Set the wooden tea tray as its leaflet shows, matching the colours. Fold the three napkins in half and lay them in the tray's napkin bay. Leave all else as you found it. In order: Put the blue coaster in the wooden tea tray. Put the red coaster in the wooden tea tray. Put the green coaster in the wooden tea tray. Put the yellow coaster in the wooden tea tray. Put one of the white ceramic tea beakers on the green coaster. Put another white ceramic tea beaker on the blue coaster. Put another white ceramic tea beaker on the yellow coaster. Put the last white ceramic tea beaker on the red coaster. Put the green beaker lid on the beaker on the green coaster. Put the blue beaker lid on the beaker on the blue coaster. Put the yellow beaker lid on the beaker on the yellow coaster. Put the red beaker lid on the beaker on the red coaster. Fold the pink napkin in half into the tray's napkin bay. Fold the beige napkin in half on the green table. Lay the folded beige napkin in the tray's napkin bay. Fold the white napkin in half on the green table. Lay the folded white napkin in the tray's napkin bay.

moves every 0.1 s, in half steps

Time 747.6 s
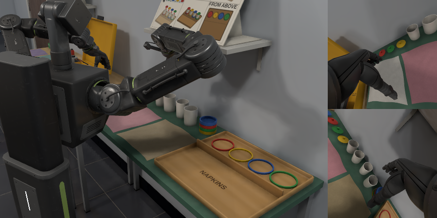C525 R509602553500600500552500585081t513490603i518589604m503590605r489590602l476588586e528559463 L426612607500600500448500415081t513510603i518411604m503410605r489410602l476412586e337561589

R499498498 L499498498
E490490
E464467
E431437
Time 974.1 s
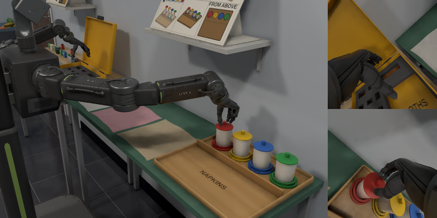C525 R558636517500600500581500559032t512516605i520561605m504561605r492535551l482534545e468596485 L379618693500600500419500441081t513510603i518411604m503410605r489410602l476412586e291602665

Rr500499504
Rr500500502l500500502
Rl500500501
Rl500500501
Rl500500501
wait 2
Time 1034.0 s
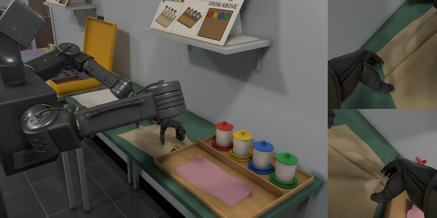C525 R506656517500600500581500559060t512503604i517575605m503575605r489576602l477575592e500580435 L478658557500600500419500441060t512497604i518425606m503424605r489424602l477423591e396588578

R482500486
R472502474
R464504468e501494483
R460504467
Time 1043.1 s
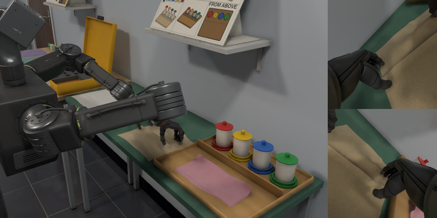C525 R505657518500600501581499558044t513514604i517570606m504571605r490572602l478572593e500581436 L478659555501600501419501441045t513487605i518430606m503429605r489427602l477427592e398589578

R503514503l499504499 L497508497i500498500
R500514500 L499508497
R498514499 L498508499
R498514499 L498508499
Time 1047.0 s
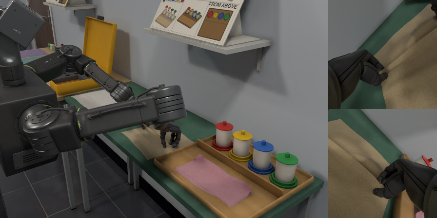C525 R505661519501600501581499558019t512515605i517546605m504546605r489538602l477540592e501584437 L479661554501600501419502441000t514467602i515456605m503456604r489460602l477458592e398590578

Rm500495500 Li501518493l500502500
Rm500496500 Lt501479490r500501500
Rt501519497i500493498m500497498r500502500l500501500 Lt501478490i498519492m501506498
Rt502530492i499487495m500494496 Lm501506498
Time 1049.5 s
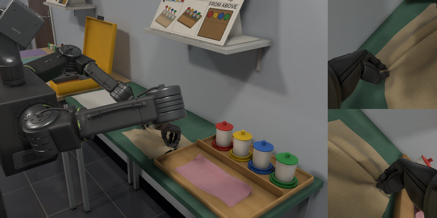C525 R505661519501600501581498558000t513531604i518540605m504539605r489538602l477540592e501584437 L478661555501600501419502441000t516467603i519456606m505461604r489462602l477460592e398590578

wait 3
R498496499 L499498497
R498490499e498488499 L499492497
R500484500 L499486497
R499478497 L499480497
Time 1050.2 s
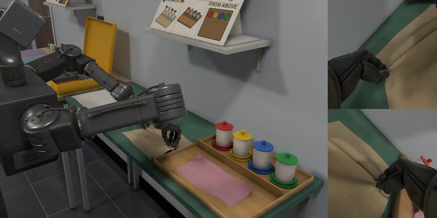C525 R505660519501600501581499558000t513531604i518540605m504539605r489538602l477540592e500583437 L478660555501600501419501441000t516466603i519455606m505461604r489462602l477460592e398590578

R497476497i498483491 L496476498
R499474497 L498476499498500499500
R498476499 L498476499e498486499
R498476499i498483491 L500476500e502482496
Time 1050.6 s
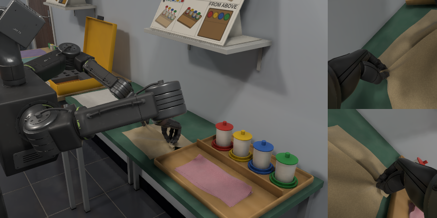C525 R505656519501600501581499558000t512531604i517540605m504539605r489538602l477540592e500581436 L478657554501600500419501441000t516466603i519455606m505461604r489462602l477460592e397588578

R498476499 L498476499e499480497
R498476499500498500500 L498478499e496486500
R498476499 L498476499
R498476499 L498476499
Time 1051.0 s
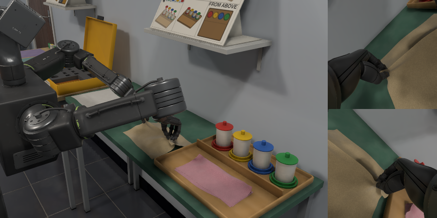C525 R505652519501600501581499559000t513531604i518540605m504539605r489538602l477540592e500579436 L478652554501600500419501441000t516466603i519455606m505461604r489462602l477460592e396585578

R500476500 L498478499
R500478500 L498480499
R498484499 L498484499
hold
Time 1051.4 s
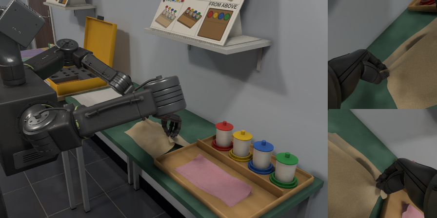C525 R505649519501600501581499559000t513531604i518540605m504539605r489538602l477540592e500577435 L478650555501600500419501441000t516466603i519455606m505461604r489462602l477460592e396584578

L499496497
hold
hold
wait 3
R499490497500498500500 L498490499
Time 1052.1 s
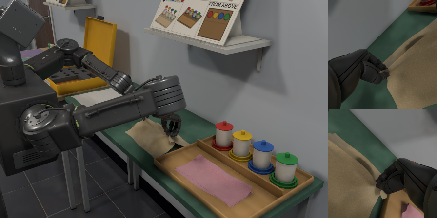C525 R505649519501600501581499559000t513531604i518540605m504539605r489538602l477540592e500577435 L478649554501600500419501441000t516466603i519455606m505461604r489462602l477460592e396584578

R499480497500496500500 L498480499
R499470497500494500500 L498468499
R498462499500492500500 L498462499
R498458499500490500500e493476490 L498458499499500502500
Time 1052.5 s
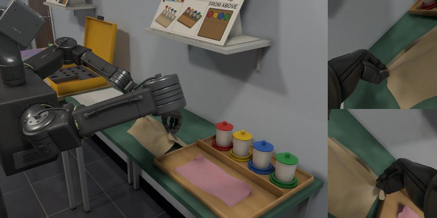C525 R505644519501600501579499562000t513531604i518540605m504539605r489538602l477540592e499575433 L478645554501600500419501441000t516466603i519455606m505461604r489462602l477460592e395582578

R498458499500490500500 L500456500
R500456500500490500500 L500456500
R499458497499490502500 L498456499
R501456498499490502500 L498456499
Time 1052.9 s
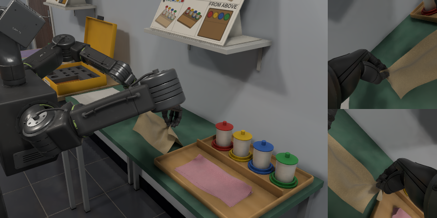C525 R505638519500600501575499566000t513531604i518540605m504539605r489538602l477540592e498572431 L478638555501600500419500441000t516466603i519455606m505461604r489462602l477460592e394579578

R499458497500490500500 L497456501e495478496
R498456499500490500500 L497456501e496474494
R498456499500490500500 L500454500
R498456499498490499500 L498456499
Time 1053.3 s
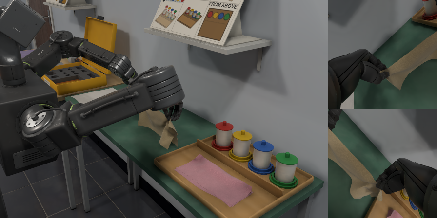C525 R505631519500600501571500570000t513531604i518540605m504539605r489538602l477540592e498569428 L478631555500600500419500441000t516466603i519455606m505461604r489462602l477460592e393575577

R501456498498490499500 L498456499
R501456498500490500500 L498456499
R499456497500490500500 L498456499e495472491
R498456499500490500500 L498456499e496460485
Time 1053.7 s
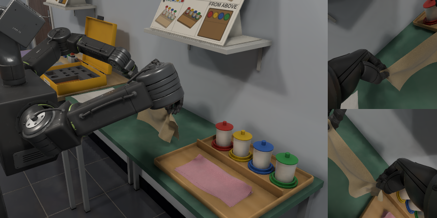C525 R506624518500600500567500574000t513531604i518540605m504539605r489538602l477540592e497567426 L478624555500600500419500441000t516466603i519455606m505461604r489462602l477460592e392572576

R498458499500490500500 L498458499e496462485
R498462499500492500500 L498460499501500503500
R498466499500492500500 L498466499
R499476497 L500476500
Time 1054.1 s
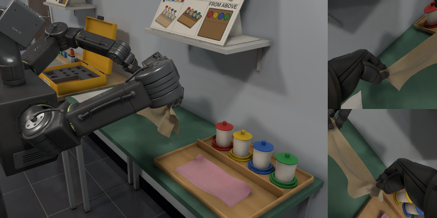C525 R506618519500600500564500577000t512531604i518540605m504539605r489538602l477540592e496565425 L478618555499600500419500441000t516466603i519455606m505461604r489462602l477460592e391566574

hold
hold
R498498499
hold
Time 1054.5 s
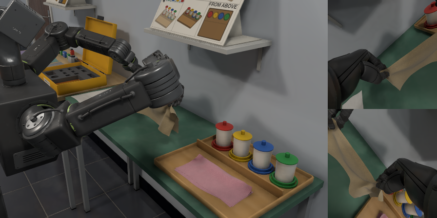C525 R506617518500600500563500578000t512531604i518540605m504539605r489538602l477540592e496565425 L479617555499600500419499441000t516466603i519455606m505461604r489462602l477460592e391566574

hold
hold
hold
B500498500
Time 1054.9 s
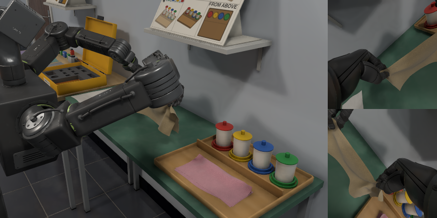C525 R506617518500600500563500578000t512531604i518540605m504539605r489538602l477540592e496565425 L479617555499600500419499441000t516466603i519455606m505461604r489462602l477460592e391566574

B500491500
B500480500
L501498494 B500469500
B500459500
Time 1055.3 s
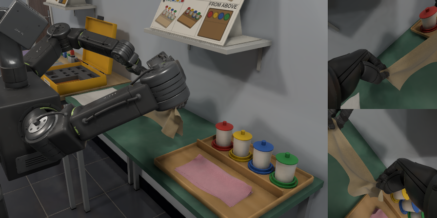C525 R510617513500600500563500578000t512531604i518540605m504539605r489538602l477540592e500565418 L483617549500600500419499441000t516466603i519455606m505461604r489462602l477460592e396566568

B500451500
B500445500
B501440500
B501435500
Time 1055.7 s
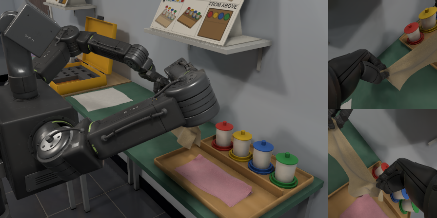C525 R526617491500600500563500578000t512531604i518540605m504539605r489538602l477540592e514565400 L499617528499600500419500441000t516466603i519455606m505461604r489462602l477460592e409566549

B500433500
B500433500
B501435500
B501438500
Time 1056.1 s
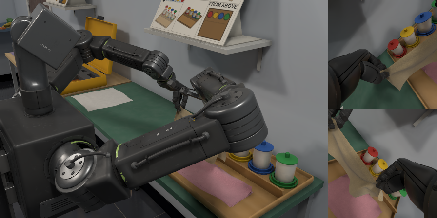C525 R543617467500600500563500578000t512531604i518540605m504539605r489538602l477540592e531565377 L516617504499600500419500441000t516466603i519455606m505461604r489462602l477460592e426566526

B500443500
B500449501
B500457500
B500466500
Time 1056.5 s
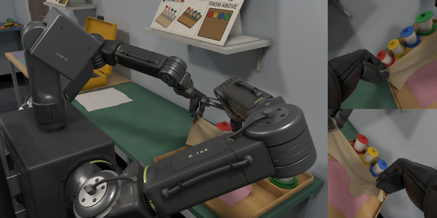C525 R556618451500600500563500578000t512531604i518540605m504539605r489538602l477540592e545565359 L528617487499600500419499441000t516466603i519455606m505461604r489462602l477460592e439566508

B500476500
B500486500
hold
hold
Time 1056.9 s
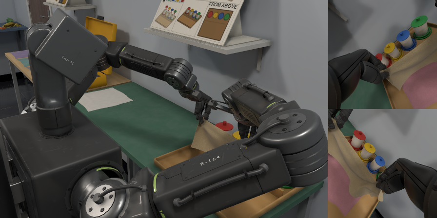C525 R559618447500600500563500578000t512531604i518540605m504539605r489538602l477540592e549565353 L531617483499600500419499441000t516466603i519455606m505461604r489462602l477460592e443566502

hold
hold
hold
hold
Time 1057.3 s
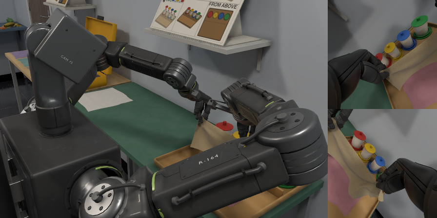C525 R558618447500600500563500578000t512531604i518540605m504539605r489538602l477540592e549565353 L531617483499600500419499441000t516466603i519455606m505461604r489462602l477460592e443566502

hold
hold
hold
hold
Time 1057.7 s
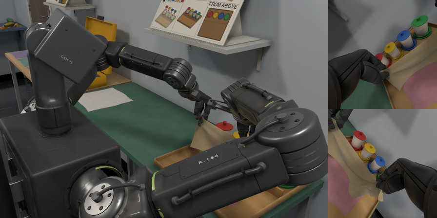C525 R558618447500600500563500578000t512531604i518540605m504539605r489538602l477540592e549565353 L531617483499600500419499441000t516466603i519455606m505461604r489462602l477460592e443566502

hold
hold
hold
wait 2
R492500494 L492500494
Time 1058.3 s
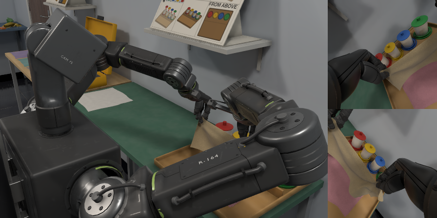C525 R558618447500600500563500578000t512531604i518540605m504539605r489538602l477540592e549565353 L531617483499600500419499441000t516466603i519455606m505461604r489462602l477460592e443566502

R485500489 L485500489e495488496
R481500485 L481500485e492482494
R477500483 L477500483e488478492
R475502482 L475502482e488484497
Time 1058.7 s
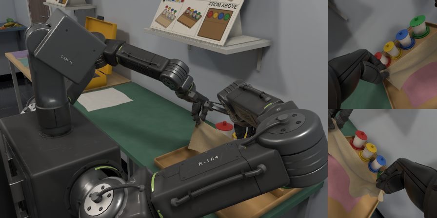C525 R555618445500600500563500578000t512531604i518540605m504539605r489538602l477540592e548565352 L528618481500600500419500441000t516466603i519455606m505461604r489462602l477460592e442563502

R475502482 L474502484
R477502483 L474502484
R477500483 L475502482
R477500483 L475502482
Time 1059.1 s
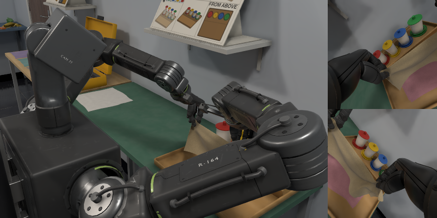C525 R552618442500600500563500578000t512531604i518540605m504539605r489538602l477540592e548564350 L524618479500600500419500441000t516466603i519455606m505461604r489462602l477460592e440562502

R475500482 L475500482
R475502482 L475500482
R475502482 L475502482
R477502483 L477502483e490490498
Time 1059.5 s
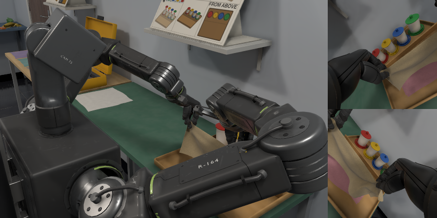C525 R549619440500600500563500578000t512531604i518540605m504539605r489538602l477540592e548564348 L521618476500600500419500441000t516466603i519455606m505461604r489462602l477460592e438562502

R477502483 L477502483e489484495
R477502483 L475500482e488480492
R475500482 L475502482500500500500e488480492
R475500482 L475502482e490484493
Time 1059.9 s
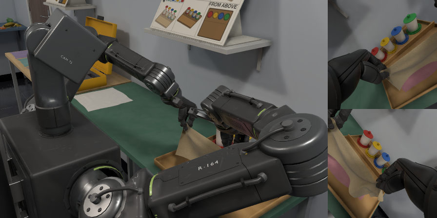C525 R545619437500600500563500578000t512531604i518540605m504539605r489538602l477540592e548564346 L517619473500600500419500441000t516466603i519455606m505461604r489462602l477460592e436559501

R475500482 L474502484
R477502483 L475502482
R477502483 L477502483
R479504484 L477504483
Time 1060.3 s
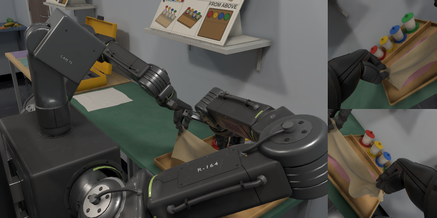C525 R541619435500600500563500578000t512531604i518540605m504539605r489538602l477540592e547564344 L514620471500600500419500441000t516466603i519455606m505461604r489462602l477460592e435558501

R479506484 L480506487
R482510487e499498497 L482508487
R485514489e499498497 L484512491
R488518492 L486516492
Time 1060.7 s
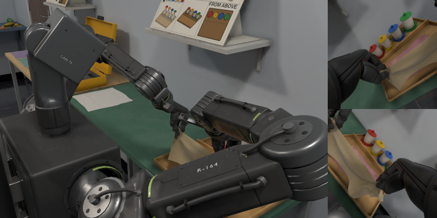C525 R539621433500600500563500578000t512531604i518540605m504539605r489538602l477540592e547564343 L511621469500600500419500441000t516466603i519455606m505461604r489462602l477460592e434558501

R490520493 L490520493
R492522494 L492522494
R494524495 L494526495
R495526496 L495526496
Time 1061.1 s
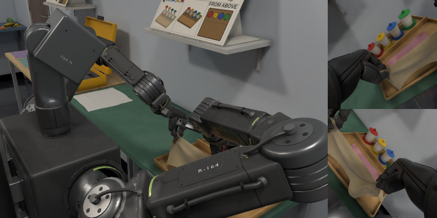C525 R538624432500600500563500578000t512531604i518540605m504539605r489538602l477540592e548565343 L510624468500600500419500441000t516466603i519455606m505461604r489462602l477460592e435559502

R496526498 L496526498
R500526500 L498526499
R502524501 L501526503e510508502
R504524502 L503524503
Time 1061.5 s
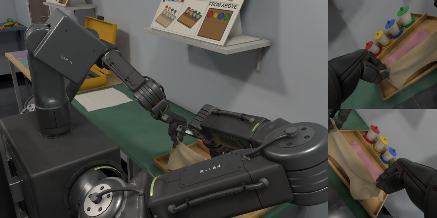C525 R538629432500600500563500578000t512531604i518540605m504539605r489538602l477540592e549567344 L510629468500600500419500441000t516466603i519455606m505461604r489462602l477460592e436561502

R507522503 L506522505
R508522506 L508522506
R510522507 L509522509
R511520509 L511520509
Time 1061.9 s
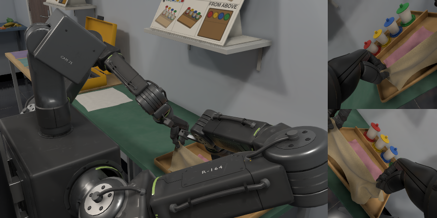C525 R539633433500600500563500578000t512531604i518540605m504539605r489538602l477540592e550569346 L512633470499600500419500441000t516466603i519455606m505461604r489462602l477460592e438562502

R511520509 L511520509
R513520510 L511520509
R514520508 L511520509
R514520508 L513520510
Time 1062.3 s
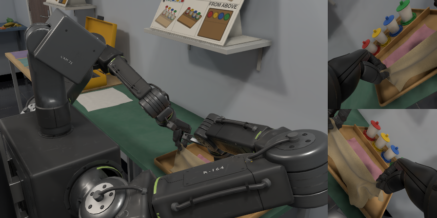C525 R541636435500600500563500578000t512531604i518540605m504539605r489538602l477540592e551571347 L514636471499600500419500441000t516466603i519455606m505461604r489462602l477460592e440564503

R512522508e503508512 L513520510
R513520510 L511520509e509524509
R511518509 L511518509e507522510
hold
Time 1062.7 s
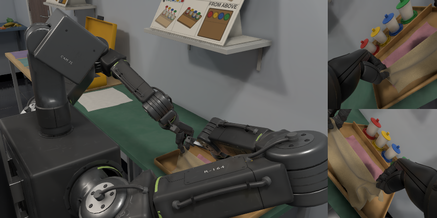C525 R544640437500600500563500578000t512531604i518540605m504539605r489538602l477540592e551572349 L516640473499600500419500441000t516466603i519455606m505461604r489462602l477460592e442567504

R504506502
L500502500
hold
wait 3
R501502503 L504502502
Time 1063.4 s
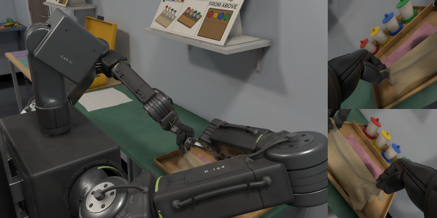C525 R544640437500600500563500578000t512531604i518540605m504539605r489538602l477540592e551572350 L516640473500600500419500441000t516466603i519455606m505461604r489462602l477460592e442568504

R506504505 L506504505
R511508509 L512508508
R514508508 L513508510
R514508508 L513508510
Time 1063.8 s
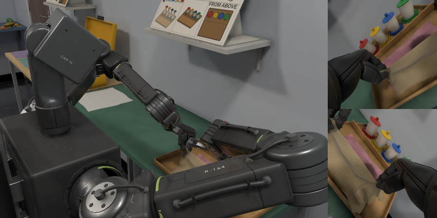C525 R546641438500600500563500578000t512531604i518540605m504539605r489538602l477540592e552573351 L518642474499600500419500441000t516466603i519455606m505461604r489462602l477460592e443569504

R512508508 L513508510
R511510509 L514508508
R513510510 L514510508
R513510510 L513508510
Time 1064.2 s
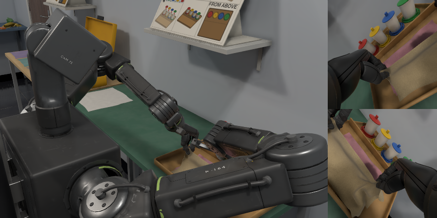C525 R548643440500600500563500578000t512531604i518540605m504539605r489538602l477540592e552575352 L521643476499600500419500441000t516466603i519455606m505461604r489462602l477460592e445571504

R513508510 L513508510
R513508510 L513508510
R511508509 L513508510499500497500
R512510508 L513510510
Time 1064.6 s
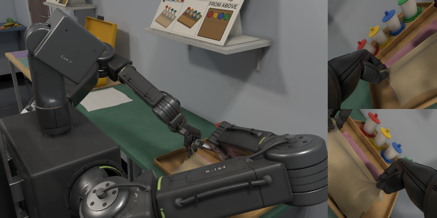C525 R550645441500600500563500578000t512531604i518540605m504539605r489538602l477540592e553576353 L523645478500600500419500441000t516466603i519455606m505461604r489462602l477460592e446572504

R514510508 L513508510
R513508510 L514508508
R513508510 L514508508e511502496
R513508510 L514510508
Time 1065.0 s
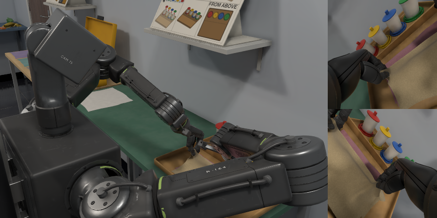C525 R553646443500600500563500578000t512531604i518540605m504539605r489538602l477540592e553577355 L526646479500600499419500441000t516466603i519455606m505461604r489462602l477460592e447573504

R512510508 L513510510
R514510508 L513508510
R513508510 L513508510
R513508510 L511508509
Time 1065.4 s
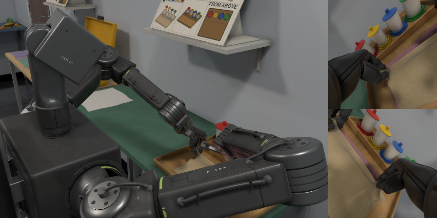C525 R555648445500600500563500578000t512531604i518540605m504539605r489538602l477540592e553578356 L528648481500600499419500441000t516466603i519455606m505461604r489462602l477460592e448574504

R511508509e500502515 L512508508
R506506505 L508506506
hold
hold
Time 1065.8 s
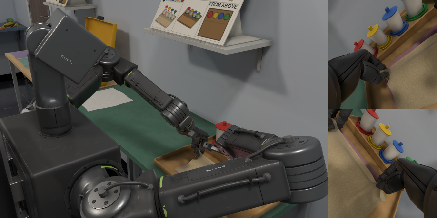C525 R557649446500600500563500578000t512531604i518540605m504539605r489538602l477540592e553578357 L530649482500600499419500441000t516466603i519455606m505461604r489462602l477460592e449575504

hold
hold
R504498502 L504498502
R508496506 L506496505
R512496508 L509496509
